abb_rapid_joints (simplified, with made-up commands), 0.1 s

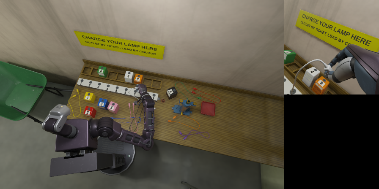R joints -31 41 51 124 84 -51 -4, 378 -370 293, 49 33 -80, 86 -7 50, 3, tips 13 28 104, 13 50 105, 6 38 52, -9 36 47, -18 35 43. Torso joints 815. Base. Camera -119 -359 1387, 37 -4 -93, -13 -99 -1
MoveAbsJ [-31.5,41.2,50.8,124.3,84.0,-50.9,-4.2], v10, fine, tool0;
g_MoveTo 3.3;
Set_thumb [12.8,28.1,104.3];
Set_index [13.2,49.9,105.3];
Set_middle [5.5,38.0,52.5];
Set_ring [-8.7,36.5,47.1];
Set_little [-18.4,35.2,43.1];
Set_torso [815.0];
Set_base [0.0,0.0,0.0];

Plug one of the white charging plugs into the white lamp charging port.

g_MoveTo 0.0;
Set_thumb [14.1,37.9,101.2];
Set_index [14.8,40.1,101.9];
Set_middle [5.5,37.5,52.8];
Set_ring [-8.8,36.7,46.9];
Set_little [-17.8,34.5,42.8];
Set_base [0.7,0.4,0.0];
